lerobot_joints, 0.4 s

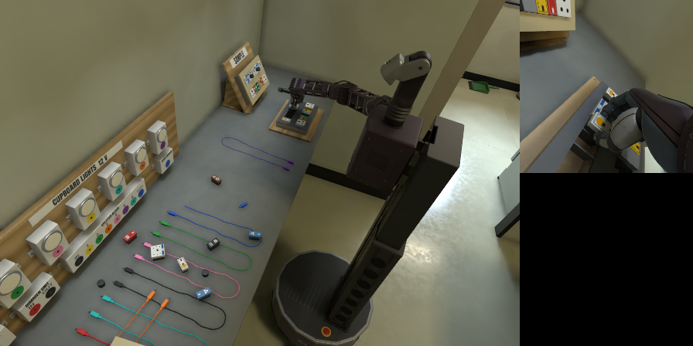R joints 61 51 -70 49 40 -72 89, 540 -523 69, -1 0 -100, 15 -99 0, 17, tips 13 24 104, 21 55 105, 5 54 105, -9 36 47, -18 35 42. Torso joints 742. Base. Camera 70 938 1026, 28 -66 -70, -88 -47 10
{"j1.pos": 60.9, "j2.pos": 50.9, "j3.pos": -69.8, "j4.pos": 49.5, "j5.pos": 39.8, "j6.pos": -72.2, "j7.pos": 88.9, "grip.pos": 22, "thumb_x.pos": 12.6, "thumb_y.pos": 24.2, "thumb_z.pos": 104.0, "index_x.pos": 20.8, "index_y.pos": 54.6, "index_z.pos": 104.8, "middle_x.pos": 4.9, "middle_y.pos": 54.0, "middle_z.pos": 105.1, "ring_x.pos": -8.6, "ring_y.pos": 36.4, "ring_z.pos": 46.7, "little_x.pos": -18.3, "little_y.pos": 35.5, "little_z.pos": 42.4, "t1.pos": 742.4, "forward.pos": 0.0, "left.pos": 0.0, "turn_left.pos": 0.0}

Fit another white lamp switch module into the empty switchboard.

{"j1.pos": 60.9, "j2.pos": 50.7, "j3.pos": -69.8, "j4.pos": 49.0, "j5.pos": 39.9, "j6.pos": -71.9, "j7.pos": 88.8, "grip.pos": 21, "thumb_x.pos": 12.6, "thumb_y.pos": 23.2, "thumb_z.pos": 104.0, "index_x.pos": 20.7, "index_y.pos": 55.8, "index_z.pos": 104.8, "middle_x.pos": 4.9, "middle_y.pos": 55.1, "middle_z.pos": 105.1, "ring_x.pos": -8.9, "ring_y.pos": 35.8, "ring_z.pos": 46.4, "little_x.pos": -18.0, "little_y.pos": 35.5, "little_z.pos": 42.3, "t1.pos": 742.3, "forward.pos": -0.1, "left.pos": 0.1, "turn_left.pos": 0.0}
